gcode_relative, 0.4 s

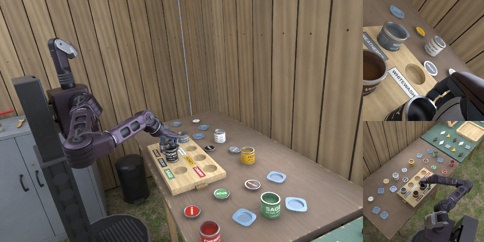R 305 -389 895, 0 0 -100, 99 -11 0, 33, tips 13 8 104, 13 70 105, 5 38 53, -8 35 47, -18 35 43. Base. Camera -158 -1182 1374, 52 77 -36, 79 -59 -12

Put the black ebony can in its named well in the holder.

G91 G1 X-0.1 Y0.6 Z-13.8 A0.0 B0.0 C0.0 S17.7
